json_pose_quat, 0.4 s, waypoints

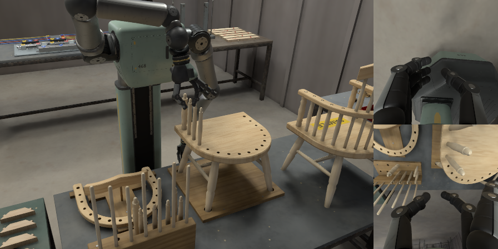R 473 8 1063, 23 11 -97, -14 99 8, 21, tips 0 -20 145, 23 99 133, 0 18 147, -23 102 129. L -141 295 322, 0 -2 -100, 100 1 0, 20, tips 0 20 145, 23 -18 146, 0 -18 146, -23 -18 146. Base. Camera 1429 -474 1566, -78 39 -48, 43 90 3
{"right": {"position": [0.473, 0.008, 1.063], "rotation": [0.120, -0.067, 0.989, 0.048], "gripper": 0.021, "thumb": [0.000, -0.020, 0.145], "index": [0.023, 0.099, 0.133], "middle": [0.000, 0.018, 0.147], "ring": [-0.023, 0.102, 0.129]}, "left": {"position": [-0.141, 0.295, 0.322], "rotation": [0.009, 0.702, 0.712, -0.007], "gripper": 0.020, "thumb": [0.000, 0.020, 0.145], "index": [0.023, -0.018, 0.146], "middle": [0.000, -0.018, 0.146], "ring": [-0.023, -0.018, 0.146]}, "base": [0.000, 0.000, 0.000]}

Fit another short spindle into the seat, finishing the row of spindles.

{"right": {"position": [0.535, -0.126, 1.058], "rotation": [0.123, -0.032, 0.991, 0.045], "index": [0.023, 0.100, 0.131], "middle": [0.000, 0.019, 0.147], "ring": [-0.023, 0.102, 0.130]}, "left": {"position": [-0.140, 0.295, 0.322], "index": [0.023, -0.019, 0.147], "middle": [0.000, -0.019, 0.147], "ring": [-0.023, -0.019, 0.147]}}
